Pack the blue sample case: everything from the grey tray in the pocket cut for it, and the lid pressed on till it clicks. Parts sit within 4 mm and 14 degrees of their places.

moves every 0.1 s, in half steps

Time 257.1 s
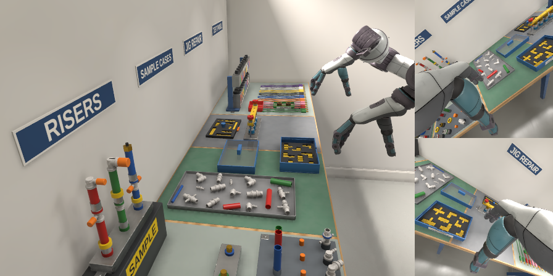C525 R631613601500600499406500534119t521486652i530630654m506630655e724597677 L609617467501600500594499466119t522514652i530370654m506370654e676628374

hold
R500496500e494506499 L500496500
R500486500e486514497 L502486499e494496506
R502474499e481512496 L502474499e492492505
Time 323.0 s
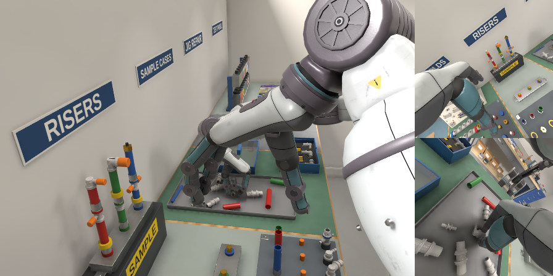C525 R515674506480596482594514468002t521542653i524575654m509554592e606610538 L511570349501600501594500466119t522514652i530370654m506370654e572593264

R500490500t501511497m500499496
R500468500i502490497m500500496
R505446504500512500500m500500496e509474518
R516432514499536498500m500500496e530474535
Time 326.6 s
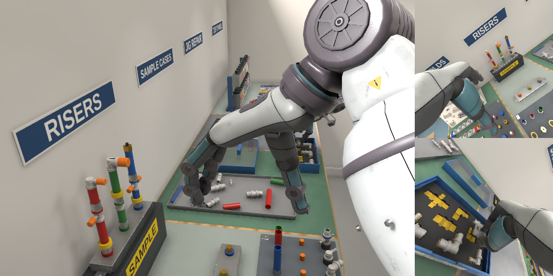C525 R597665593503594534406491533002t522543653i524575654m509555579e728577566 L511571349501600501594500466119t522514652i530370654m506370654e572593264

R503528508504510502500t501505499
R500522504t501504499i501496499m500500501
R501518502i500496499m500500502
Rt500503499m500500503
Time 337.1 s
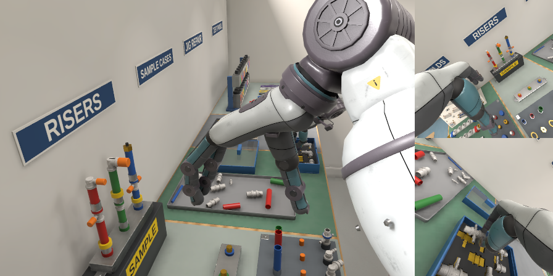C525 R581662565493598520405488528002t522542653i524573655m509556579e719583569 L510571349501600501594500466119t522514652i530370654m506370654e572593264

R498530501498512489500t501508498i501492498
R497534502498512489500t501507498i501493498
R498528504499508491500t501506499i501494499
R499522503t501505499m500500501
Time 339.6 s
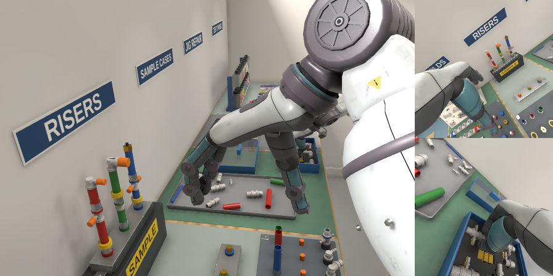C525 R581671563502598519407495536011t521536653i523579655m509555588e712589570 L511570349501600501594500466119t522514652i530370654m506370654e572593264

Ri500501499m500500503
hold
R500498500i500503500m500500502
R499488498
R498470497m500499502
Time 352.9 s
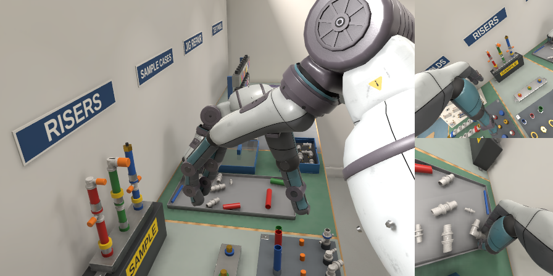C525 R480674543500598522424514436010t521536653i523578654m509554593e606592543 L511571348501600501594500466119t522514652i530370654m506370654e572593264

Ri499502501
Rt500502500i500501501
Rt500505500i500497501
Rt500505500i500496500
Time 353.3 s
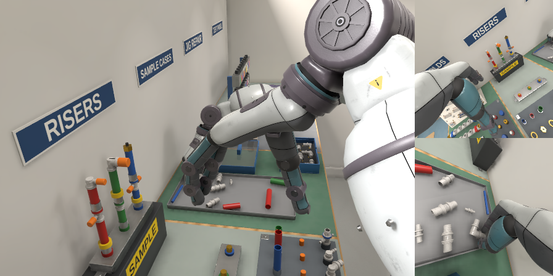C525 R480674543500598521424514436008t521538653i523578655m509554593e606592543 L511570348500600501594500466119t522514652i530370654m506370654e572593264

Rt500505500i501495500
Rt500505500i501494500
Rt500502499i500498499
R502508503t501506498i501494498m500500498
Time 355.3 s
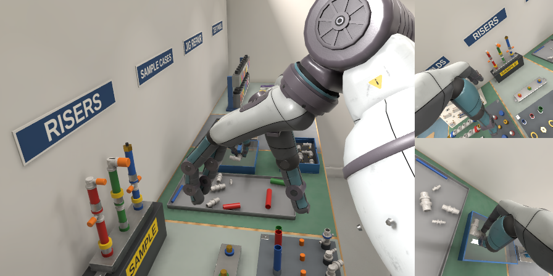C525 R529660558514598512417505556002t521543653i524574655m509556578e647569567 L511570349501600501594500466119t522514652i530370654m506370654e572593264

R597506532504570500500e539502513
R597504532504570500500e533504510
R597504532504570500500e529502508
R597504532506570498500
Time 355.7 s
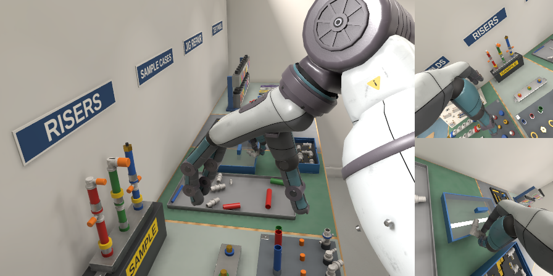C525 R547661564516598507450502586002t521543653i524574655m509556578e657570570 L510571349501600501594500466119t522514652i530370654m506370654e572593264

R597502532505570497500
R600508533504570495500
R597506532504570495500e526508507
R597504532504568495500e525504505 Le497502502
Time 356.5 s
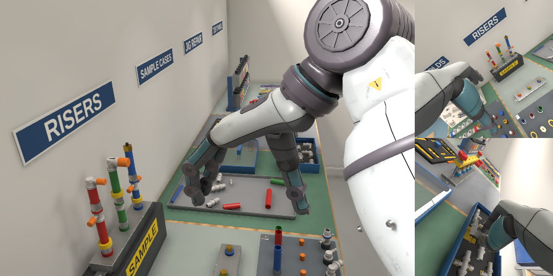C525 R585663575519598496530498595002t521543653i524574655m509556578e672574573 L511571349501600501594500466119t522514652i530370654m506370654e572594264

hold
Rt501509498i501491497
Rt501505499i500494498
R502506499499502498500t501503499i500497499m500500502
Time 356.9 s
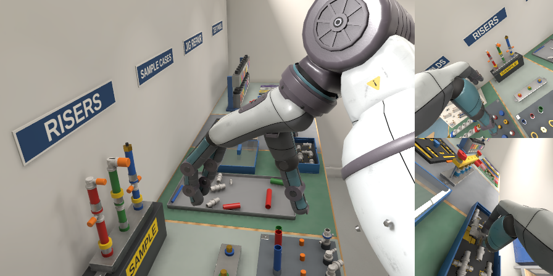C525 R585663575520598496530498595003t521542653i524574655m509556578e672574573 L510571349501600501594500466119t522514652i530370654m506370654e572593264

R504522495497508495500t501503499m500499503
R503532493497510495500m500499504
R501532494497508495500m500499504
R502526496
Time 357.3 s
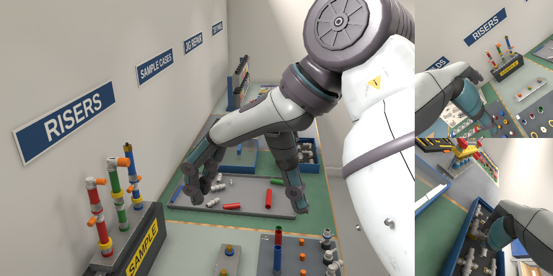C525 R586669574523597492536499593003t522541653i524575655m509554583e669576572 L510571349501600501594500466119t522514652i530370654m506370654e572593264

R503520498
R503514501
R500508500
R496502500
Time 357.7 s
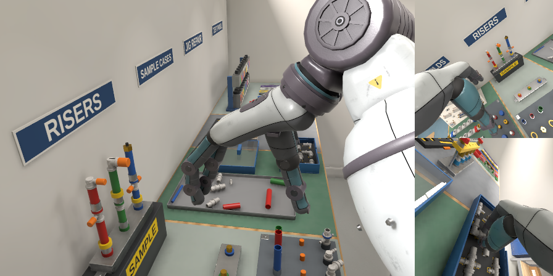C525 R586671574523597492536499593003t522541653i524575655m509554584e668577572 L511570349500600501594500466119t522514652i530370654m506370654e572593264

R494500502
R492500503
R491500501
R494500502
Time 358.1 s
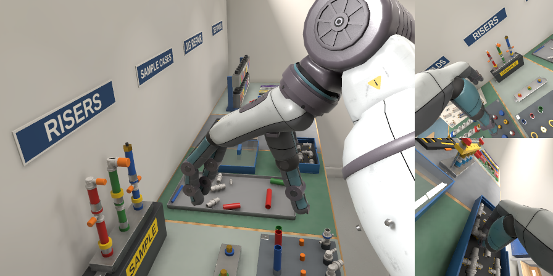C525 R585671574523597492536499593003t522542653i524575655m509554584e667577572 L510571349501600501594500466119t522514652i530370654m506370654e572593264

hold
hold
R497500499
hold
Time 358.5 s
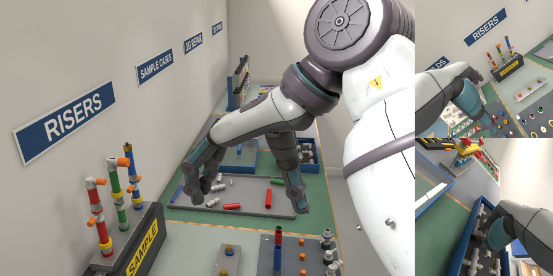C525 R585671574523597492536499593003t521542653i524575655m509554584e667577572 L511570349500600501594500466119t522514652i530370654m506370654e572593264

Rt500502500i500498500m500500501
Rt501500500i500499500m500500501
Rt500499500i500500499m500500499
Ri500501500m500500499
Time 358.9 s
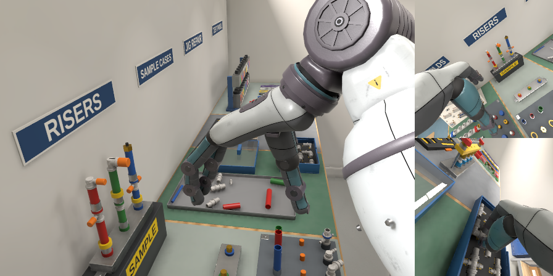C525 R584671574523597492536499593004t521540653i524576655m509554584e666577572 L511570349501600501594500466119t522514652i530370654m506370654e572593264

Rt501499500
Rt501499500i500502500
Rt501498500i500502500
Rt500498500m500500502
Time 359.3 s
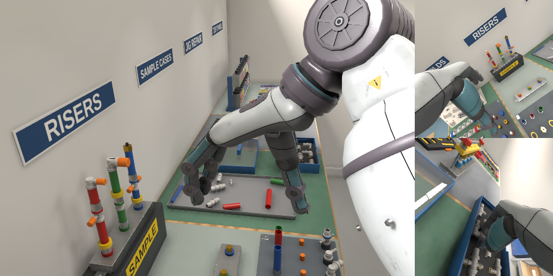C525 R584671574523597492536499593006t522539653i524577655m509554584e666577572 L511571349501600501594500466119t522514652i530370654m506370654e572593264

Rm500499504
Rm500498505
Rm500499504
Rm500501502
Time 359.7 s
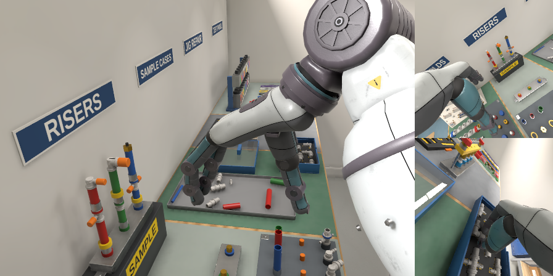C525 R584671574523597492536499593007t522538653i524578655m509553589e666577572 L511570349501600501594500466119t522514652i530370654m506370654e572593264

R498490501m500501502e500492500
R497470502e502482499
R500448500503500508500m500501502
R511430495507500526500
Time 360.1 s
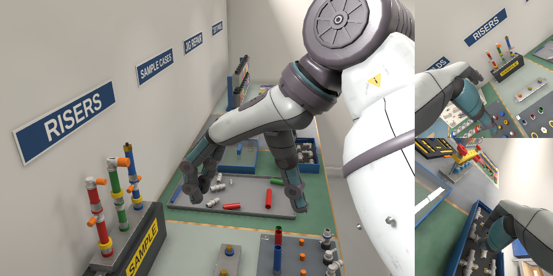C525 R583665574521598493536499593008t522538653i524578655m509554591e668574572 L510570349500600501594500466119t521514652i530370654m506370654e572592264

R533440488510500534500m499500502
R549458483510500530500
R546482482506500520500m500500501
R524496489
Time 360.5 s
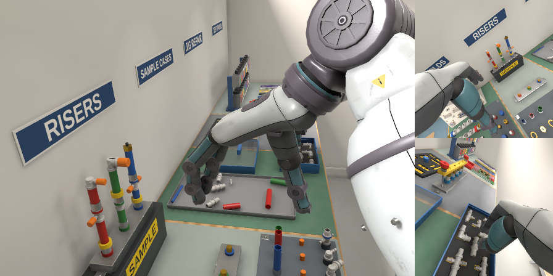C525 R592656571499600500536500593008t522538653i524578655m509554593e688576574 L511570349500600501594500466119t521514652i530370654m506370654e572593264

hold
hold
hold
hold
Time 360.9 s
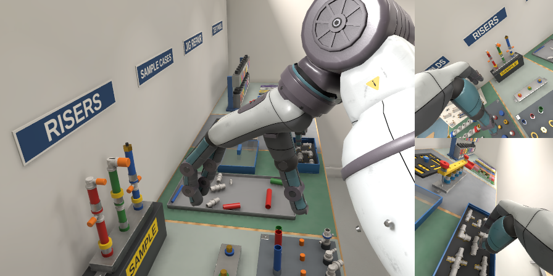C525 R591656571500600500536500593008t522538653i524578655m509554593e689576573 L510571349501600501594500466119t522514652i530370654m506370654e572593264

R503500501
R503502501
R503502501
hold
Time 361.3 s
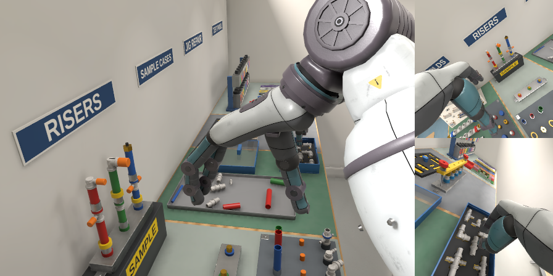C525 R592656571500600500536500593008t522538653i524578655m509554593e690576574 L510571349501600501594500466119t522514652i530370654m506370654e572593264

hold
hold
R500482500
R500462500
R500444500
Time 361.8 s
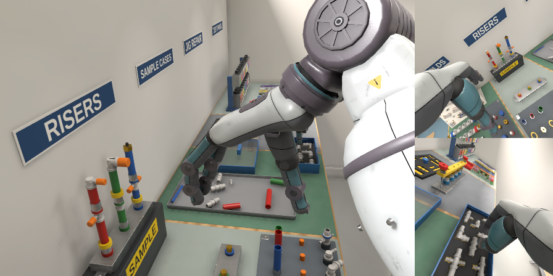C525 R592652571500600500536500593008t522538653i524578655m509554593e690576573 L510570349501600501594500466119t522514652i530370654m506370654e572593264

R500434500
R500424500e507482500
R498420501e503480501
R498428501e501484497
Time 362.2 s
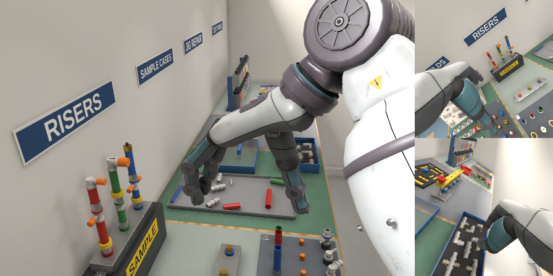C525 R592637571500600500536500593008t522538653i524578655m509554593e692572573 L511571349501600501594500466119t522514652i530370654m506370654e572593264

R500444500e501488497
R500470500
R500490500
hold
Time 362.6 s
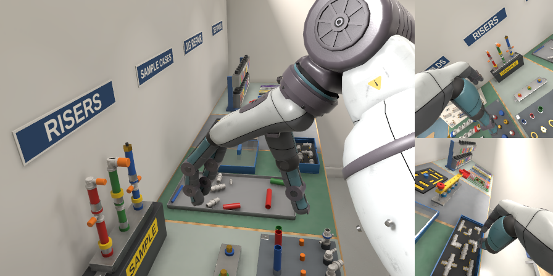C525 R592629571500600500536500593008t522538653i524578655m509554593e693571573 L511571349501600501594500466119t522514652i530370654m506370654e572593264

hold
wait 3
R497502499
hold
hold
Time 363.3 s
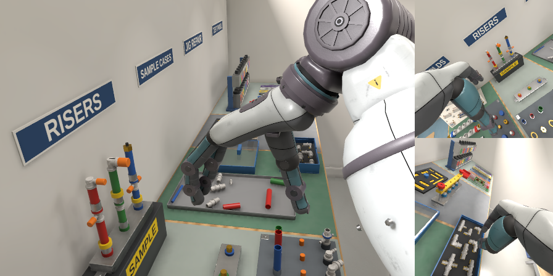C525 R592629571500600500536500593008t522538653i524578655m509554593e692571573 L511570349501600501594500466119t522514652i530370654m506370654e572593264

hold
hold
B500498502
B499493508
B498486517
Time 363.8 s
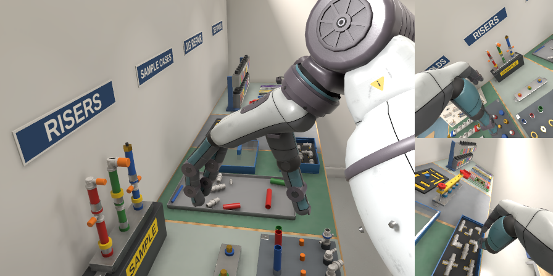C525 R591629571500600500535500594008t522538653i524578655m509554593e691571574 L511571348501600501594500467119t522514652i530370654m506370654e573593264

B497479526
B497473533
B497469538
B497466540
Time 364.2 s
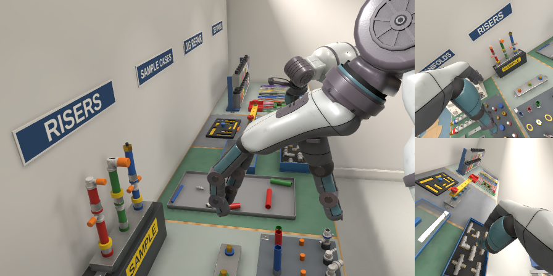C525 R580629572500600500526500597008t522538653i524578655m509554593e680571584 L521570342500600501597500476119t522514652i530370654m506370654e591593264

R498500501 B497466541
B497467540
B497470537
B497475531
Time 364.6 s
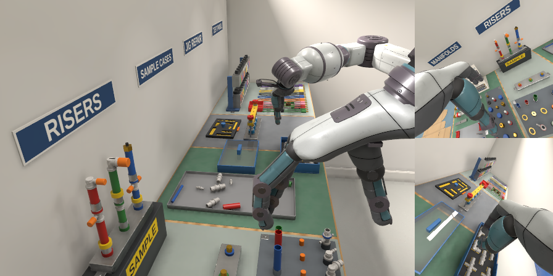C525 R566629571500600500515500599008t522538653i524578655m509554593e664571595 L535570337500600501599500487119t522514652i530370654m506370654e613593267

B498481524
B498488515
B499495506
hold
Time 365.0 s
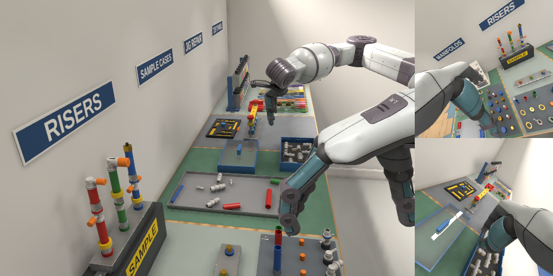C525 R560629571500600500510500600008t522538653i524578655m509554593e656571599 L541570335500600501600500492119t521514652i530370654m506370654e622593269

hold
R483504521t500497500i500502500 B500500501
R465508549t500494500i499506500
R450512573500498500500t500491500i499509499
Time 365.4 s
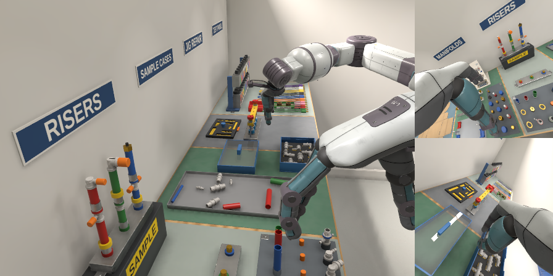C525 R556630575500600500510500600012t521535653i523581655m509554593e655571599 L541571334500600501600500492119t521514652i530370654m506370654e622593269

R438516585502496499500t500490500i498511499
R429516593503494501500t500491500e477494491
R427514597503494501500t500495500i499505500
R426514600504494502500
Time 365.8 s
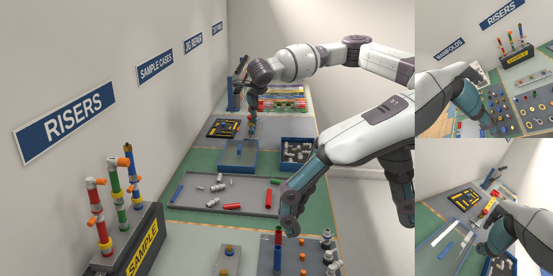C525 R543633594501600500506500600028t521525653i522591654m509554593e650570597 L541570334500600501600500492119t522514652i530370654m506370654e622593269

R428518602502494503500
R431520604502494503500e462496489
R435522606504494502500e460494486
R449526609504494502500
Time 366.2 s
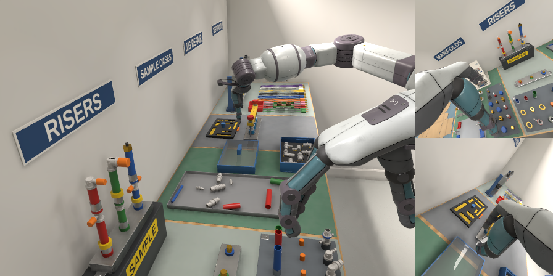C525 R530637613501600500502500600028t521524653i522592654m509554593e641569594 L541570334500600501600500492119t522514652i530370654m506370654e622593269

R464534614504494502500
R473538617505494504500
R476540618505494504500e469514489
R477540620504494502500e463514483
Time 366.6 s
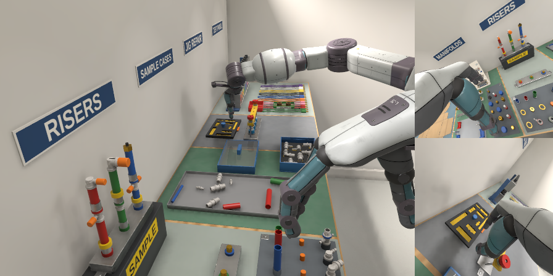C525 R522644637501600502498498600029t521524653i522592654m509554593e634573592 L541570334500600501600500492119t522514652i530370654m506370654e622593269

R478538617504494502500e455518479
R479542611504494502500
R480540601504494502500
R484544579
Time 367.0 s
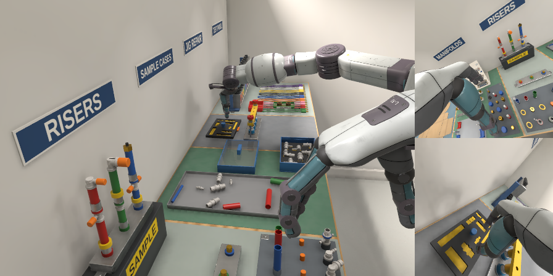C525 R518652661501600502494498600029t521524653i522592654m509554593e622579586 L541570334500600501600500492119t522514652i530370654m506370654e622593269

R488540555
R494526528
hold
R500500500
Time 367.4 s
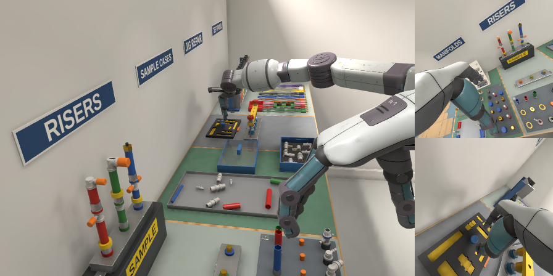C525 R516659671500600503493497600029t521524653i522592654m509554593e615584582 L540571334500600501600500492119t522514652i530370654m506370654e622593269

hold
R498504501
R494520502
R488538500
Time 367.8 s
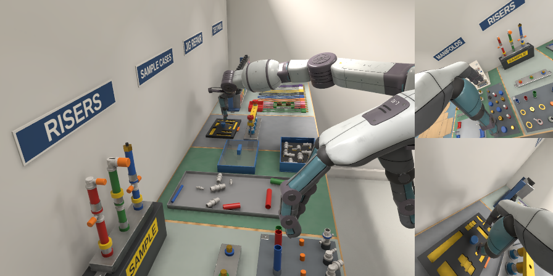C525 R516660671500600504493496600029t521524653i522592654m509554593e614586581 L541570334500600501600500492119t522514652i530370654m506370654e622593269

R490544499
R494540499
R498532501
R501526502
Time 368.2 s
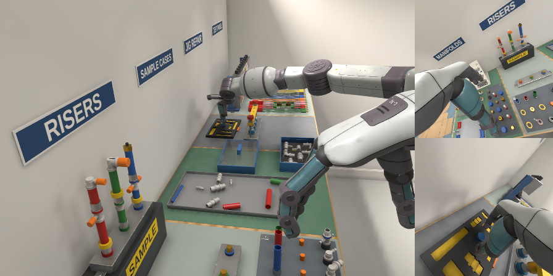C525 R514669671500600504493496600029t521524653i522592654m509554593e610591577 L541571334500600501600500492119t522514652i530370654m506370654e622593269

R500514500
hold
hold
hold
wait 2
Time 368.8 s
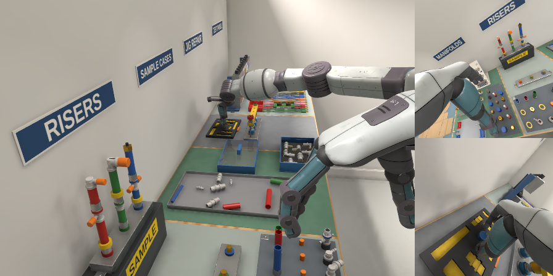C525 R514671671500600504493496600029t521524653i522592654m509554593e609593577 L541570334500600501600500492119t522514652i530370654m506370654e622593269

R501500502
hold
R501500502
hold
hold
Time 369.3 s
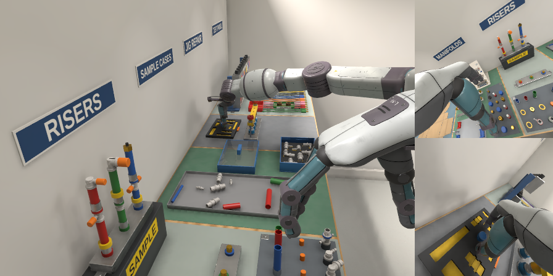C525 R515671671500600504493496600029t521524653i522592654m509554593e609593577 L541571334500600501600500492119t522514652i530370654m506370654e622593269

hold
Rt500505500i500497500
Rt500507500i500496500
Ri501496500
Rt500505500i501496500
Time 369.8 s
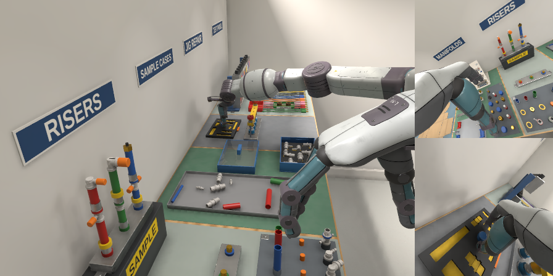C525 R515671671500600504493496600020t521531653i522588655m509554593e609593577 L541571334500600501600500492119t522514652i530370654m506370654e622593269

Rt500504500i500496500
Rt500504500i500496500
Rt500504500i500496500
Rt500504500i501496500
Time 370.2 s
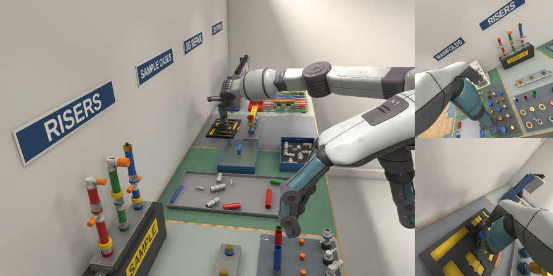C525 R515671671500600504493496600013t522535653i523583655m509554593e609593577 L541571334500600501600500492119t522514652i530370654m506370654e622593269

Rt500505500i501496500
Rt500505500i501496500
Rt500500499i500496500
Rt500508497i500493498m500500498
Rt501516495i502485495m500499496
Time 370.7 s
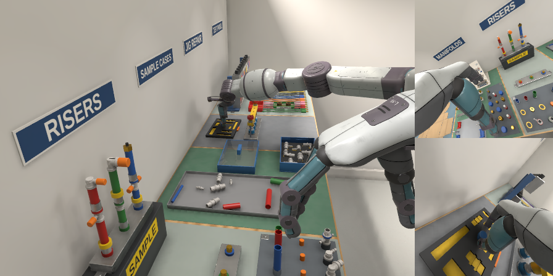C525 R515671671500600504493496600009t521538653i523580654m509554592e609593577 L541571334500600501600500492119t522514652i530370654m506370654e622593269

Rt502524493i503479493
R500494500m500500496
R500486500m500500496
R502468499m500500496
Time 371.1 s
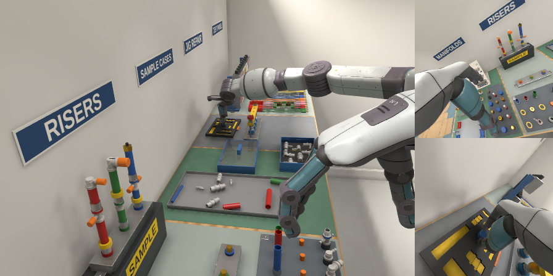C525 R514669671500600504493496600007t521540653i523580654m509554587e609592577 L541571334500600501600500492119t522514652i530370654m506370654e622593269

R506446498m500500496e529456522
R513420499e538442530
R518398498m500500496e546438530
R517384496e543440527
